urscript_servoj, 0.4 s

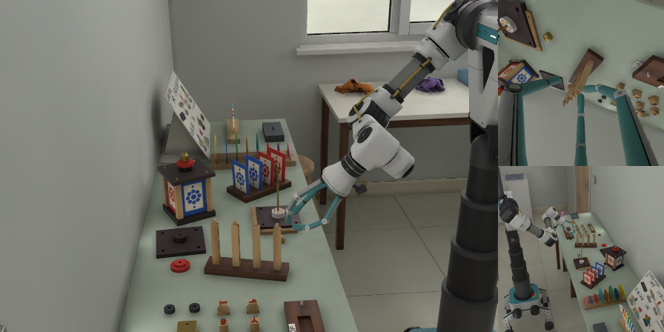R joints 45 1 -85 96 4 -105 6, 551 128 161, 64 -16 -75, 23 97 0, 38, tips 0 -54 199, 10 5 200, -10 5 200. Torso joints 501. Base. Camera 708 1389 872, -4 -92 -40, -100 5 -3
servoj([0.7808, 0.0170, -1.4907, 1.6767, 0.0635, -1.8240, 0.1008])
rq_move(200)
set_thumb([0.000, -0.054, 0.199])
set_index([0.010, 0.005, 0.200])
set_middle([-0.010, 0.005, 0.200])
set_torso([0.501])
set_base([0.000, 0.000, 0.0000])

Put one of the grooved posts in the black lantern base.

servoj([0.7995, -0.0155, -1.5020, 1.6109, 0.0693, -1.7959, 0.1174])
set_thumb([0.000, -0.054, 0.200])
set_base([0.000, 0.000, 0.0001])
